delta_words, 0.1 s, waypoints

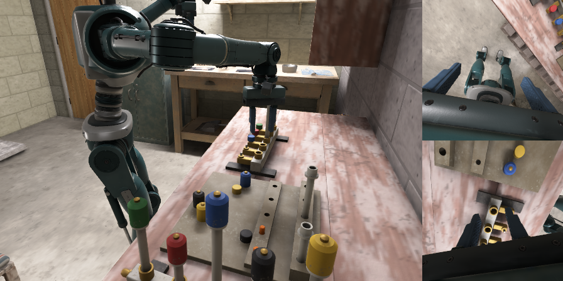R 148 298 769, 1 100 -4, -99 0 -13, 45. L -89 69 1168, 0 100 0, 25 0 -97, 110. Base. Camera 458, 0 40 92, 100 0 0

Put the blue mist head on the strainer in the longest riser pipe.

R left 22 down 30 near 35 tipnear 1 ccw 1 L right 1 B500500500
